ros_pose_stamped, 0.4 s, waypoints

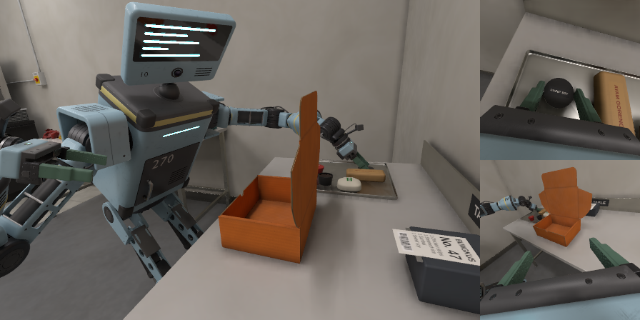R 330 -379 242, 61 72 -34, 77 -63 4, 110. L 705 441 20, 67 11 -73, 17 -99 0, 58. Base. Camera 828 -599 376, -54 78 -30, 83 55 -8
right_pose: {position: {x: 0.3301, y: -0.3795, z: 0.2424}, orientation: {x: -0.734, y: -0.360, z: -0.528, w: 0.231}}
right_gripper: {position: 0.1100}
left_pose: {position: {x: 0.7052, y: 0.4414, z: 0.0202}, orientation: {x: -0.927, y: -0.079, z: -0.365, w: 0.031}}
left_gripper: {position: 0.0580}
base: {forward: 0.0000, left: 0.0000, turn_left: 0.000}

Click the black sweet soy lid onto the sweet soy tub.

right_pose: {position: {x: 0.3300, y: -0.3794, z: 0.2420}, orientation: {x: -0.734, y: -0.360, z: -0.528, w: 0.231}}
left_pose: {position: {x: 0.7054, y: 0.4417, z: 0.0311}, orientation: {x: -0.927, y: -0.078, z: -0.365, w: 0.030}}
left_gripper: {position: 0.0534}
